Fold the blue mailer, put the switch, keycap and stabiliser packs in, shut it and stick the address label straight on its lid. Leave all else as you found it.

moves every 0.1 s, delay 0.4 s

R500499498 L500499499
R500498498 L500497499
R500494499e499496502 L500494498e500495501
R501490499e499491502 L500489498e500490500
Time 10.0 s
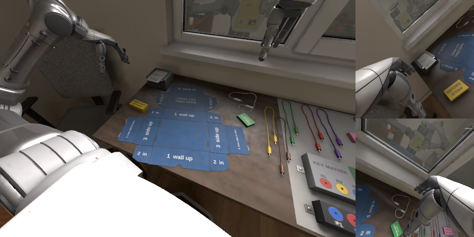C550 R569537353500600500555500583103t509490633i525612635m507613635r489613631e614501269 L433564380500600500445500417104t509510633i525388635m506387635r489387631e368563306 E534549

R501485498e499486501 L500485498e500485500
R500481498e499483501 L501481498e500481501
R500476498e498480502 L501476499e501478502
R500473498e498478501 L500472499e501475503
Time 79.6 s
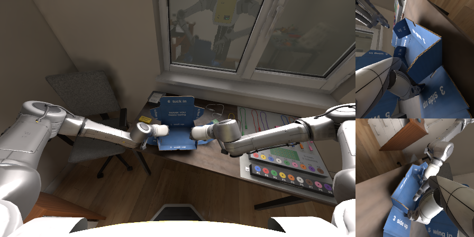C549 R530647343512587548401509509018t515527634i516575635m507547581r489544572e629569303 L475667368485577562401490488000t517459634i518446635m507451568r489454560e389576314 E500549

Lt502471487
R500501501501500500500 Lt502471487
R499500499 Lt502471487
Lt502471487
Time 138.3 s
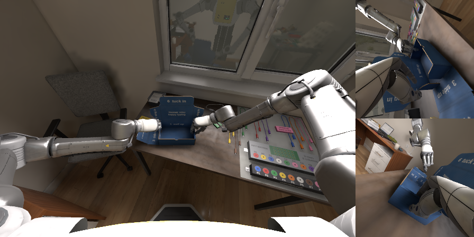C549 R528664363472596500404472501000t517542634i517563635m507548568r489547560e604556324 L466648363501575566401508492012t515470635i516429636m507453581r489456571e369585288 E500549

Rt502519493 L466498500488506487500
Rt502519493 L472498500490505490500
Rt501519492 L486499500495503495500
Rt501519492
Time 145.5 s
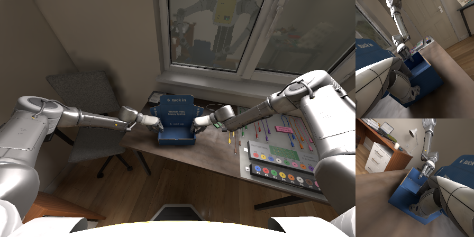C549 R528664364473596501404473501000t517543633i518563635m507548568r489547560e604556325 L472664365534594501406534500000t518457630i518438633m507451567r489454560e389571316 E500549

L506520497498501508500t501482493
L505520497498500508500t501482493
L505520497498500507500t501481493
L504520497498501505500t501481493
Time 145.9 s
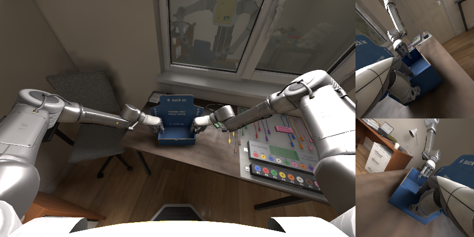C549 R528664364473596501404473501000t517543633i518563635m507548568r489547560e604557326 L472664365524597502403524500000t517458630i521439633m507451565r489454560e392567319 E500549

L503520497498501503500t501480492
Lt501479492
Lt502478492
Lt502478492
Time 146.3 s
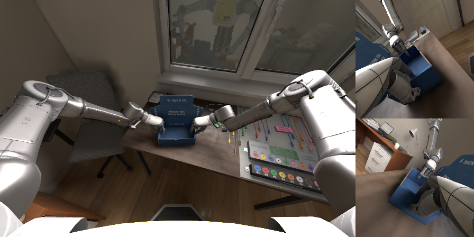C549 R528664364473596501404473501000t517543633i518563635m507548568r489547560e603557326 L473665365513599502401513500000t517461631i522441632m507452563r489454560e396562322 E500549

Lt502478492
Lt502478492
L501518497t501484495i499510495m500500504
L500512497498500495500t500495499i499503499m500500502
L499507497499500490500t500501500i501500500m500500501
L498503497499500488500i501499500
L498500497499501490500t500499499i500498500
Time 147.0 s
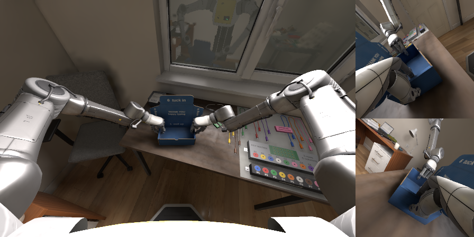C549 R528664364473596501404472501000t517543633i518563635m507548568r489547560e603557326 L473665365511599501401511500000t517462632i522443632m507452562r489454560e397561323 E500549

L498500497499500493500i500498500
L498500498500500495500t500501499i501495501m500501501r500501501
L499500498t500502499i501495501
Lt499503500m500501501r500500501
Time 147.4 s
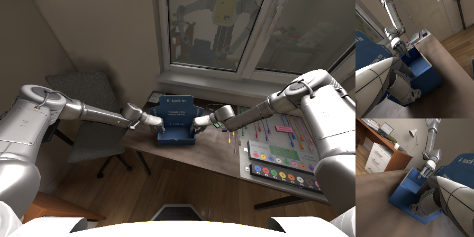C549 R528664363472596500404472501000t517543633i518563635m507548568r489547560e604556325 L473665364521598501402521500004t516466633i522442632m507451563r489454560e392566318 E500549

Lt500502500m500501501
hold
Rt502513495i501486495 L500497499t499503501i498495501m500500505r500501503
Rt501504499i501496499 L500483499t499508502i497488502m500502512r500501506
